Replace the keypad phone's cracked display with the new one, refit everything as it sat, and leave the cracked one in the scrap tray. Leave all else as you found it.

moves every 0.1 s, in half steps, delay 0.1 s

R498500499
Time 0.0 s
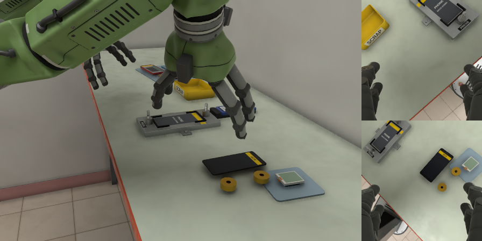C523 R511549369508589544589513456126t518426647i518574647m482574647r482426647e436526350 L454562469547588501463520409126t518574647i518426647m482426647r482574647e374534418

L498500499 B503504497
B509513488
B518525475
B527535464
B533543457
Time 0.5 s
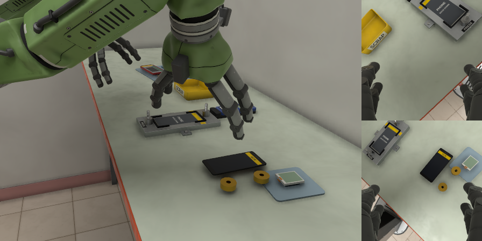C523 R510549372511589544586513451126t518426647i518574647m482574647r482426647e434526359 L460561475547588498457521412126t518574647i518426647m482426647r482574647e377534430

B536548453
R504500505 B536548453
B533543456
B528536463
B520526473
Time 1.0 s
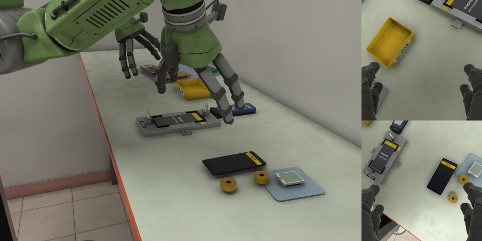C523 R510549386518590541577513437126t518426647i518574647m482574647r482426647e434526383 L478563496546588489443520420126t518574647i518426647m482426647r482574647e388534463

B511515485
hold
hold
L496496495
hold
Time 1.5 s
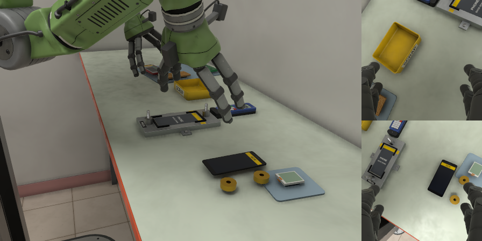C523 R510549386519589541575513435126t518426647i518574647m482574647r482426647e434526387 L480562496546588489441521422126t518574647i518426647m482426647r482574647e390534467

hold
hold
hold
hold
hold
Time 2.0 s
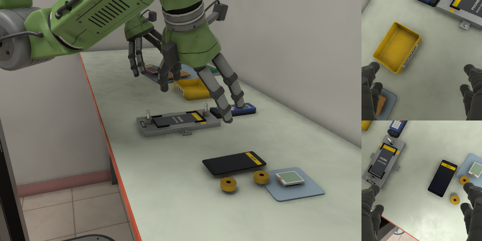C523 R511549387519589541575513435126t518426647i518574647m482574647r482426647e434526387 L481562498546588489441520422126t518574647i518426647m482426647r482574647e390534468

hold
R505500506497484493500t500505500i500495500m500495500r500505500 L501496498507512497500t500494500i500506500m500506500r500494500
R513500516493468485500t500511500i500489500m500489500r500511500 L504494498515528496500t500489500i500511500m500511500r500489500
R520500524488450475500t500512500i500489500m500489500r500511500 L511492495523544494500t500488500i500512500m500512500r500488500
R523498530486438468500t500510499i500489499m500489499r500511499 L516490491532556493500t500491500i500511500m500511500r500489500
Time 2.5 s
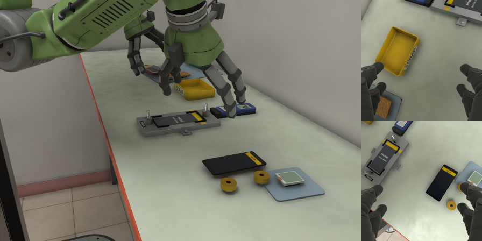C523 R513549389520589541588502453112t518436647i518564647m482564647r482436647e435526386 L482561497546588489429529436112t518564647i518436647m482436647r482564647e391534468

R525498534484428464500t500507500i500489500m500489500r500511500 L521488488540564492500t500493500i500511500m500511500r500489500
R525498537482422463500t500505500i500489500m500489500r500511500 L525488486545570492500t500495500i500511500m500511500r500489500
R524500539483420461500t500505500i500488500m500488500r500512500 L528490485546574493500t500495500i500511500m500511500r500489500
R523498540482420460500t500506500i500489500m500489500r500511500 L530492485548574494500t500494500i500511500m500511500r500489500
R522498542481420457500t500507500i500489500m500489500r500511500 L531492483548574494500t500493500i500511500m500511500r500489500
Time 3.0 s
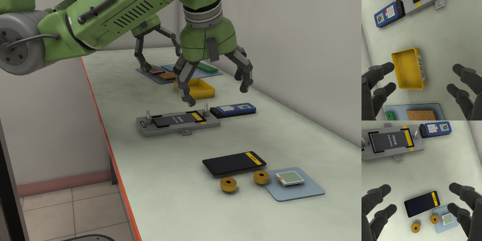C523 R520549399521589540592468523085t518446647i518547647m482547647r482453647e438527385 L489559493546589496412546506086t518554647i518452647m482452647r482548647e393534472

R520498541481420457500t500508500i500488500m500488500r500512500 L533492481545576495500t500492500i500511500m500511500r500489500
R517498541480420459500t500509500i500488500m500488500r500512500 L533492481542578495500t500491500i500505500m500505500r500495500
R516498540480420459500t500509500i500488500m500488500r500512500 L535492481542580495500t500491500i500505500m500505500r500495500
R515500542480420459500t500509500i500488500m500488500r500512500 L537494482542580495500t500491500i500502500m500502500r500498500
R513500541478422458500t500510500i500488500m500488500r500512500 L537494482541580497500t500498500i500509499m500509499r500491499
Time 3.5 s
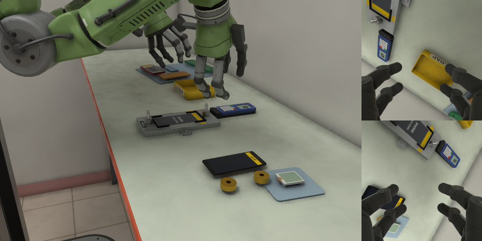C523 R525549411525588541534453581055t518459647i518531647m482531647r482469647e440527384 L499557488547588498445532577063t518541647i518462647m482462647r482538647e400534476

R510500541478422458500t500512500i500487500m500487500r500513500 L535492481543580498500t500485497i500526494m500526494r500474494
R508498540478422458500t500512500i500488500m500488500r500512500 L537494479543580498500t500498500i500502500m500502500r500498500
R507498539477424457500t500512500i500494500m500494500r500506500 L538494480541580497500t500499500i500493501m500493501r500507501
R507498539475424456500t500512500i500495500m500495500r500505500 L537494479540582499500
R504498539475424456500t500507499i500498499m500498499r500502499 L537492479541582497500
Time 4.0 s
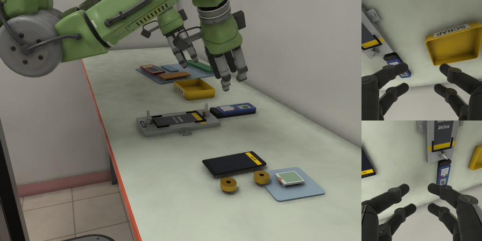C523 R528549422530586541456475586023t518477647i518517647m482517647r482483647e441528384 L509556483547588497515496599054t518536647i518466647m482466647r482534647e411534477

R502498538475424456500t500509497i500483494m500483494r500517494 L537494479539580496500i500497500m500497500r500503500
R501498537473426454500t500502500i500499500m500499500r500501500e490494498 L538494480539580496500e519498501
R499498536471428455500t500504499i500495498m500495498r500505498 L538494480539580496500e539494500
R499500536471428455500t500515494i500483491m500483491r500517491 L538494480541580497500
R499500533471428455500t500502501i500505502m500505502r500495502 L538494480542580495500
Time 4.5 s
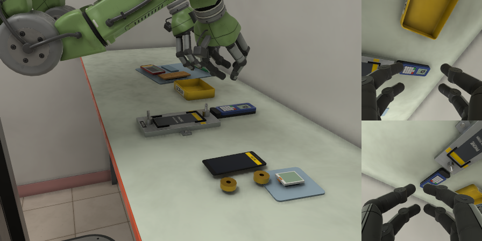C523 R529549432536584541410521537003t518487644i518506643m482507643r482493643e439527384 L520555478546589495575464556057t518537647i518463647m482463647r482537647e421532477

R497498532468428455500m500508503r500492503 L538494480541578497500
R497498532466428454500 L535494481543578501500
R495500531466430454500 L535494481544576504500
R494500530464432453500t500499500i500502500 L535494481541576504500
R492498529464432453500 L535494481534578507500
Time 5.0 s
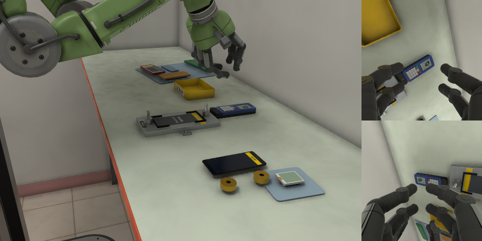C523 R529549441544580541425558467013t518486647i518515647m482514646r482486646e437527383 L530554473542591498588459478057t518537647i518463647m482463647r482537647e433528476

R492500529462434454500 L534492482529578508500
R490500528460434452500 L534492482524578507500
R489500526459436454500 L531492483518576505500
R490500525459436454500 L526494487511568505500
R488500524457438453500 L521494491508558503500
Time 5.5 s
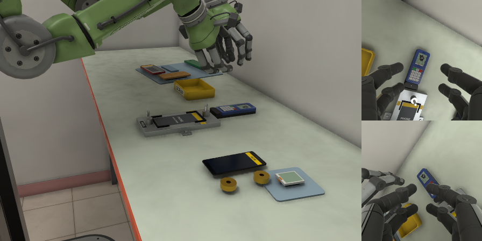C523 R528549448552575541488554417014t518485646i518515647m482514646r482486646e435528380 L539552468532594491554474420057t518537647i518463647m482463647r482537647e446520476

R487500522457440453500 L517494493506544502500
R488498521456444455500 L511496495503532502500
R489498516460450460500 L504498498502518501500
R488498514464458465500
R490500510473466472500
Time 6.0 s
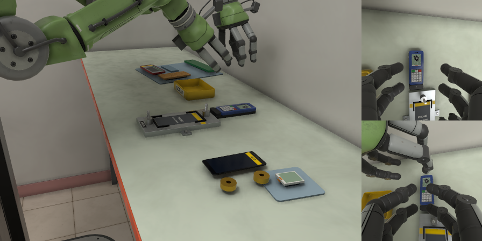C523 R525549453560569541545513412014t518485646i518515647m482514646r482486646e432527377 L542552467528595486532477408057t518537647i518463647m482463647r482537647e451517476

R491500509481476479500
R495498504488488489500
hold
hold
hold
hold
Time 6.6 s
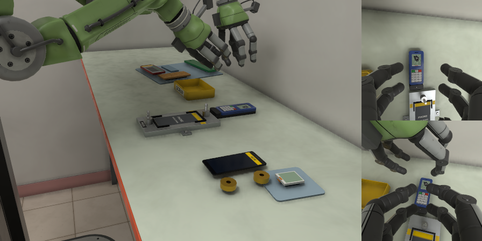C523 R524549454562567541555500417014t518485646i518515647m482514646r482486646e432527376 L542552467528595486532477408057t518537647i518463647m482463647r482537647e451517476

hold
R496498499 L496496499
hold
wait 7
R497504500 L497504500
R497516500e502518501 L497516500e502518501
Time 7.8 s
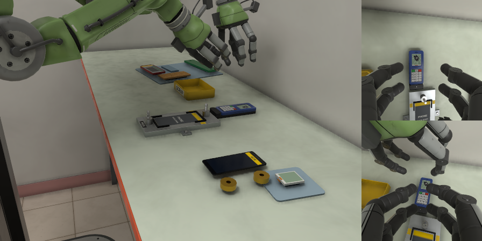C523 R524549454562567541555500417014t518485646i518515647m482514646r482486646e432527376 L542552467528595486532477408057t518537647i518463647m482463647r482537647e451517476

R497532500e502536501 L497532500e502534501
R498546499e500546500 L498546499e500544500
R500550500e500544500 L500550500e500544500
R498550499e500544500 L497548500e500546500
R497538500e502544501 L497538500e502544501
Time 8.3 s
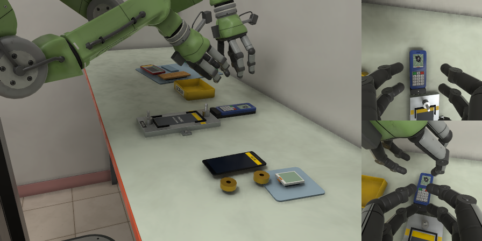C523 R524560454562567541555500417014t518485646i518515647m482514646r482486646e432538376 L542562467528595487532477408057t518537647i518463647m482463647r482537647e451528476

R497522500e503534502 L497522500e504532501
hold
hold
hold
hold
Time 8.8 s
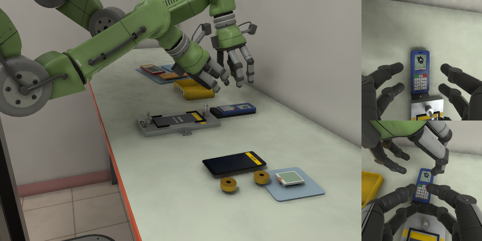C523 R524564454562567541555500417014t518485646i518515647m482514646r482486646e432542376 L542566467528595486532477408057t518537647i518463647m482463647r482537647e451532476

hold
R501514506500502500500 L498510496504500505500
R505532511 L497520490506500512500
R507550515500504500500 L496534485508500520500
R509556516500504500500 L496542485512500525500
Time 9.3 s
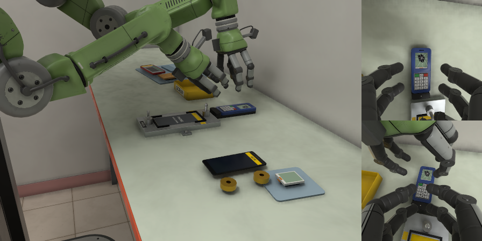C523 R525570456563567540554500416014t518485646i518515647m482514646r482486646e433543377 L541571465520597490534484407057t518537647i518463647m482463647r482537647e454530475

R505550511500504500500 L496544485513500526500
R501536506 L496540485513500524500
R497522500 L495532487510502517500
R496516499 L494520491506502512500
R494514498 L495508497
